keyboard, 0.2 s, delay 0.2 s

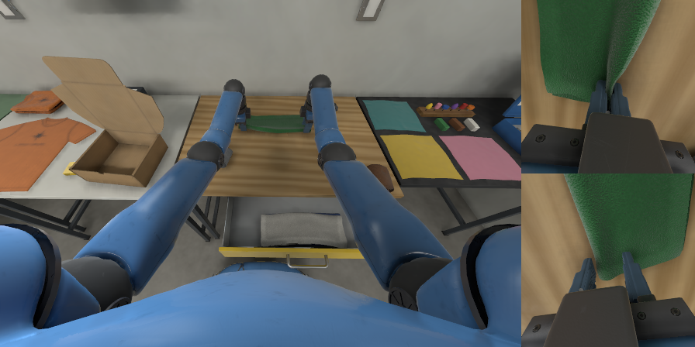R 221 574 663, 0 99 14, 0 -14 99, 39. L -84 585 672, 6 98 20, 0 20 -98, 9. Base. Head 0 56. Camera 1402, 0 83 56, 100 0 0

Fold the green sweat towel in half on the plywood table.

R> a1 f6 L> x4
